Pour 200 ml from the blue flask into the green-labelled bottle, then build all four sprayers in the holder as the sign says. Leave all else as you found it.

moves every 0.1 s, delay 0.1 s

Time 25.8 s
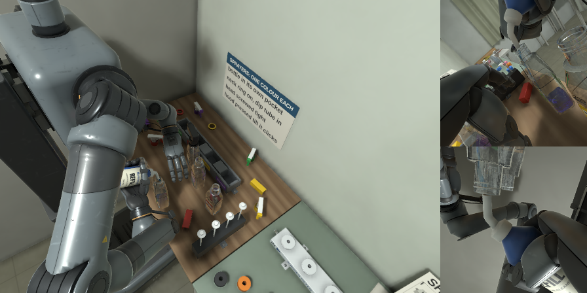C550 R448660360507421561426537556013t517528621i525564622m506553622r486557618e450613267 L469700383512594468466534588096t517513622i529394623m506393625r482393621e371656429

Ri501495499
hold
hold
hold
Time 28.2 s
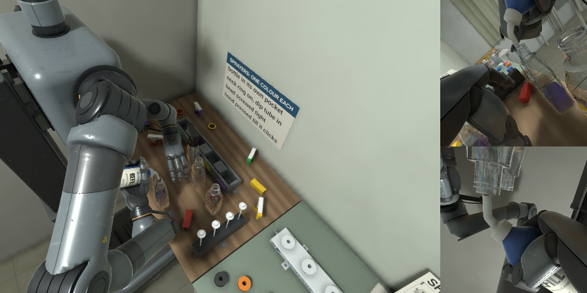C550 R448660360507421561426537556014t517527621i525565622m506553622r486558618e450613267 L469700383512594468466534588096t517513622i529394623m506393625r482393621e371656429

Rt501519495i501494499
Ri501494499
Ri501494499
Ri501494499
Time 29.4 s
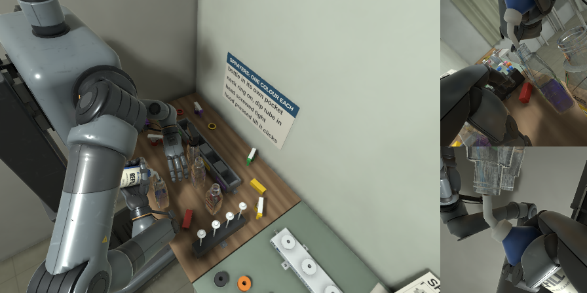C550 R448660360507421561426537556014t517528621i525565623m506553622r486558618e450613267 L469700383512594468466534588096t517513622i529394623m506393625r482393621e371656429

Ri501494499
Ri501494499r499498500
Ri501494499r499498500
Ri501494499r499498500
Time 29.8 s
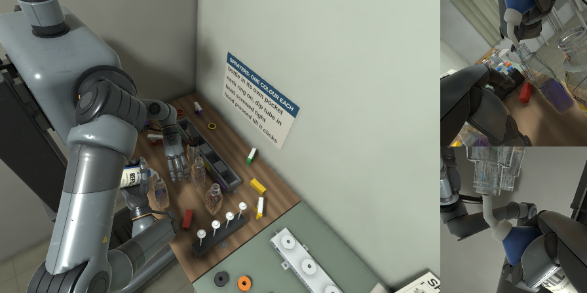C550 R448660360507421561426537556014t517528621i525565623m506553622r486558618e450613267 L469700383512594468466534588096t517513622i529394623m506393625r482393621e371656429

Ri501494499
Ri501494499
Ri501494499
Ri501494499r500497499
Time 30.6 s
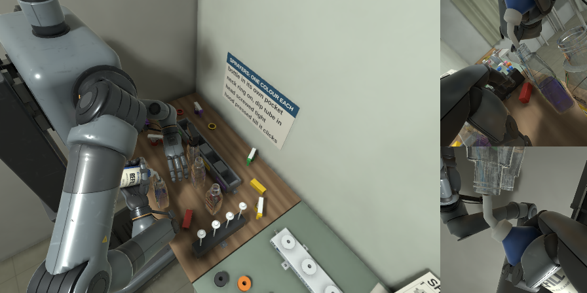C550 R448660360507421561426537556014t517528621i525565623m506553622r486558618e450613267 L469700383512594468466534588096t517513622i529394623m506393625r482393621e371656429

Ri501494499r499498499
Ri501494499r499498500
Ri501494499r499499500
Ri501494499r499499500
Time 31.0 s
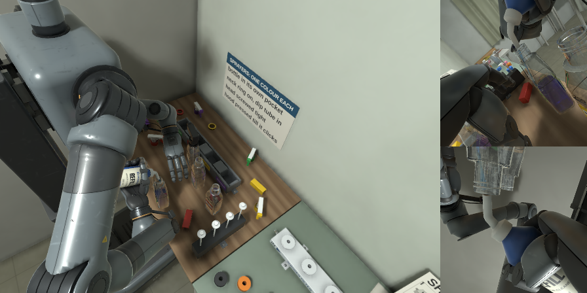C550 R448660360507421561426537556014t517528621i525565623m506553622r486558618e450613267 L469700383512594468466534588096t517513622i529394623m506393625r482393621e371656429

Ri501494499r499498499
Ri501494499r499498499
Ri501494499r499498500
Ri501494499r499499500
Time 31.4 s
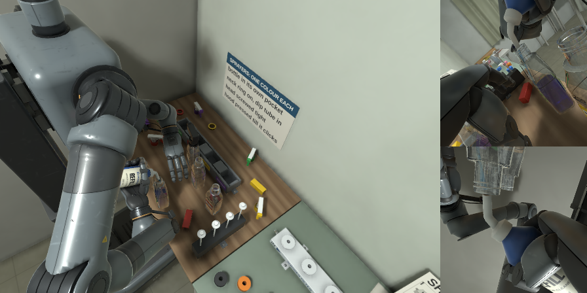C550 R448660360507421561426537556014t517528621i525565623m506553623r486558618e450613267 L469700383512594468466534588096t517513622i529394623m506393625r482393621e371656429

Ri501494499r499499500
Ri501494499r499498500
Ri501494499r499498500
Ri501494499r499498499
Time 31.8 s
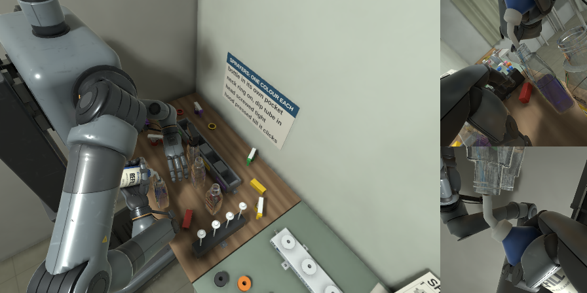C550 R448660360507421561426537556014t517528621i525565623m506553623r486559619e450613267 L469700383512594468466534588096t517513622i529394623m506393625r482393621e371656429

Ri501494499r499497499
Ri501494499r499498499
Ri501494499r499499500
Ri501494499r499499500
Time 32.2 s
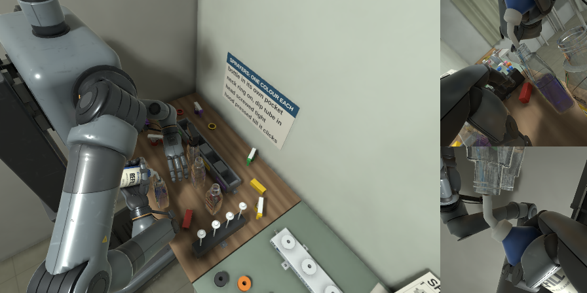C550 R448660360507421561426537556014t517528621i525565623m506553623r486558618e450613267 L469700383512594468466534588096t517513622i529394623m506393625r482393621e371656429

Rt502518496i501494499r499499500
Ri501494499r499498500
Ri501494499r499498500
Ri501494498r499498500
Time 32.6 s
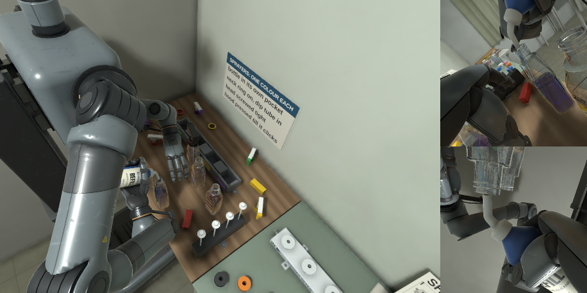C550 R448660360507421561426537556015t517527621i525565623m506553622r486559618e450613267 L469700383512594468466534588096t517513622i529394623m506393625r482393621e371656429

Rt501519495i501494499r499498499
Ri501494499r499498499
Ri501495499r499498499
Ri501494499r499499500
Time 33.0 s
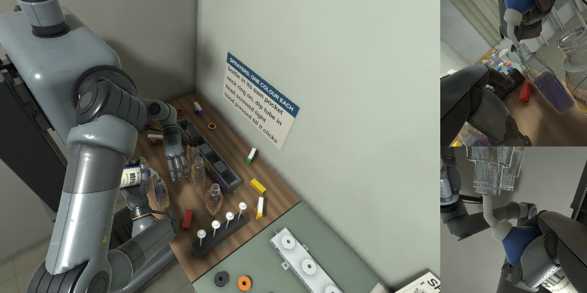C550 R448660360507421561426537556014t517528621i525565622m506553622r486558618e450613267 L469700383512594468466534588096t517513622i529394623m506393625r482393621e371656429

Ri501494499r499499500
Rt500518496i501494499m500495498r499499500
Ri501494499r499498500
Ri501494499r499498500
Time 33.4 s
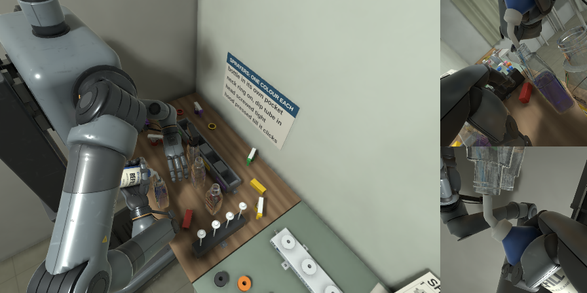C550 R448660360507421561426537556014t517528621i525564622m506553622r486558618e450613267 L469700383512594468466534588096t517513622i529394623m506393625r482393621e371656429

Ri501494499r499498500
Ri501494499r499498499
Ri501494499r499498499
Ri501494499r499498499
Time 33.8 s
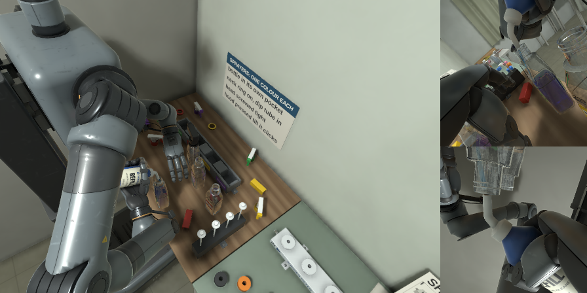C550 R448660360507421561426537556014t517527621i525564622m506552622r486558618e450613267 L469700383512594468466534588096t517513622i529394623m506393625r482393621e371656429

Rt501519495i501494499r499499500
Ri501494499r499499500
Ri501494499r499499500
R499500500i501494499r499498500
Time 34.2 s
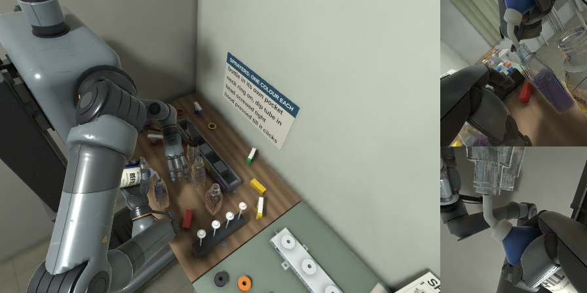C550 R448660360508421561426537556014t517528621i525565622m506552622r486558618e450613267 L469700383512594468466534588096t517513622i529394623m506393625r482393621e371656429

R497502497503500496500i501494499r499498500
R494505495507500491500i501494499r499498500
R492507494509500488500i501494499r499498499
R490508493511500487500i501494499r499498499
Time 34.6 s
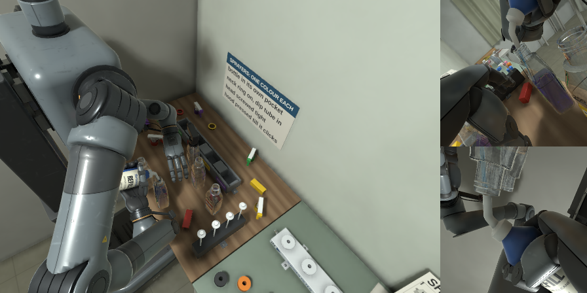C550 R446662358500417556430539559014t517528621i525565622m506552622r486559619e450615268 L469700383512594468466534588096t517513622i529394623m506393625r482393621e371656429

R490509493512500486500t500519495i501494499r499498499
R491510493512500486500i501494499r499499500
R492511494511500486500i501494499r499499500
R493512495511500486500i501494499r499499500
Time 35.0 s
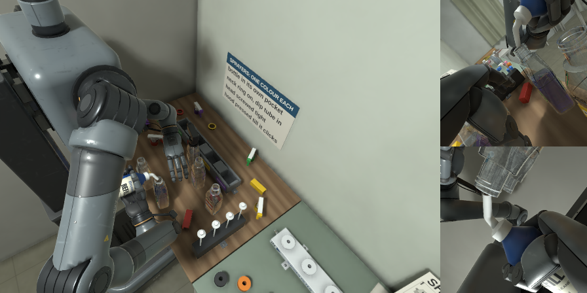C550 R441666355483410541438542566014t517528621i525565622m506553622r486559618e448621272 L469700383512594468466534588096t517513622i529394623m506393625r482393621e371656429

R494512495512500485500i501494499r499498500
R494512496512500485500i501494499r499498500
R495512496511500486500i501494499r499498500
R496511497511500486500i501494499r499498499
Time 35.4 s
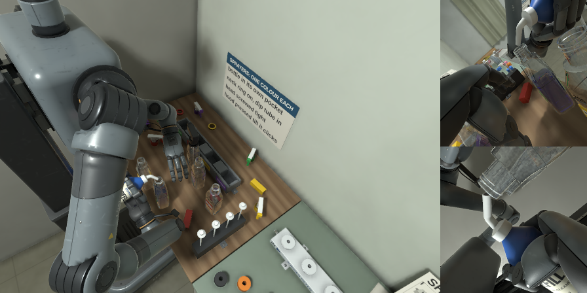C550 R438671352463411525448543574014t517528621i525565622m506553622r486559619e448628276 L469700383512594468466534588096t517513622i529394623m506393625r482393621e371656429

R497511498511500486500i501494499r499497499
R497510498511500486500i501494499r499498499
R498508499509500488500i501494499r499499500
R499507499507500491500i501494499r499499500
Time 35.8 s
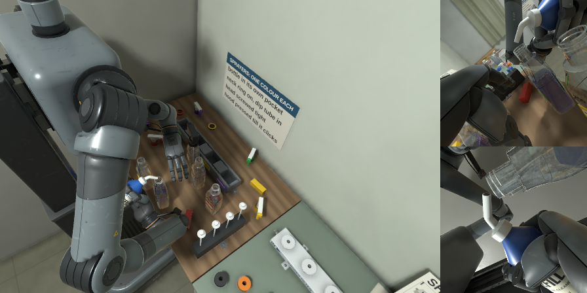C550 R436676350445417511456540581014t517528621i525565622m506553622r486558618e449632280 L469700383512594468466534588096t517513622i529394623m506393625r482393621e371656429

R499504500505500495500i501494499r499499500
Ri501494499r499498500
Rt501519495i501494499r499498500
Ri501494499r499498500
